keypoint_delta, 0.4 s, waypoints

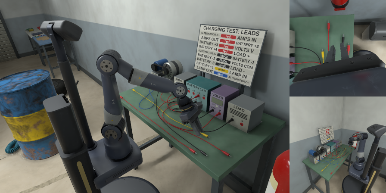R 199 617 726, 38 87 -31, -63 -1 -78, 19. Base. Camera 723, -5 48 87, 100 10 0

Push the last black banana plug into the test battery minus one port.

R515551467494498482486498490 B500500500
